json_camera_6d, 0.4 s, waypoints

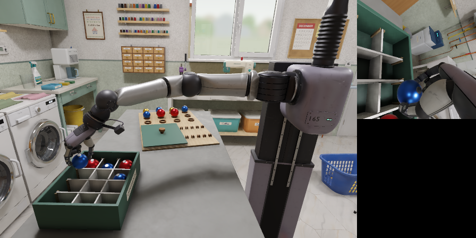R -305 125 607, -15 87 47, -75 21 -63, 28, tips 12 11 104, 13 67 106, 5 36 57, -8 35 51. Base. Camera 1315, 2 -94 -34
{"arm": {"position": [-0.305, 0.125, 0.607], "rotation": [0.649, 0.451, -0.613, -0.745, 0.213, -0.632], "gripper": 0.028, "thumb": [0.012, 0.011, 0.104], "index": [0.013, 0.067, 0.106], "middle": [0.005, 0.036, 0.057], "ring": [-0.008, 0.035, 0.051]}, "base": [0.000, 0.000, 0.000]}

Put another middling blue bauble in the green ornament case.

{"arm": {"position": [-0.306, 0.170, 0.627], "rotation": [0.649, 0.452, -0.612, -0.745, 0.213, -0.632], "gripper": 0.014, "thumb": [0.013, 0.016, 0.104], "index": [0.013, 0.063, 0.105], "middle": [0.005, 0.036, 0.058], "ring": [-0.008, 0.035, 0.051]}, "base": [0.000, 0.000, 0.000]}
